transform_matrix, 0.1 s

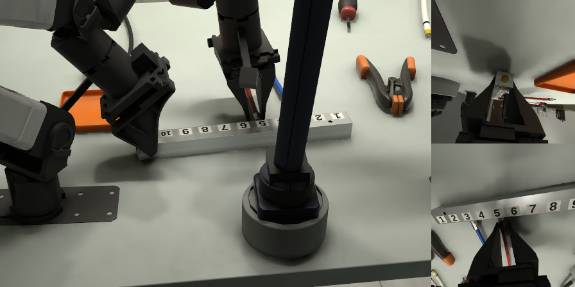R 222 15 24, 3 -12 -99, -15 98 -12, 18. L 166 167 18, 9 -62 -78, 99 12 1, 30. Camera -638 103 578, 82 -3 -58, -4 -100 -1
right matrix: -0.989 -0.145 0.028 0.222 -0.148 0.982 -0.116 0.015 -0.011 -0.119 -0.993 0.024; gripper: 0.018
left matrix: -0.089 0.992 0.087 0.166 0.779 0.124 -0.615 0.167 -0.621 0.013 -0.784 0.018; gripper: 0.030

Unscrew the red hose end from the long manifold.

right matrix: -0.987 -0.148 0.055 0.220 -0.158 0.940 -0.304 0.016 -0.007 -0.308 -0.951 0.022
left matrix: -0.090 0.992 0.087 0.166 0.779 0.124 -0.615 0.167 -0.621 0.013 -0.784 0.018; gripper: 0.020
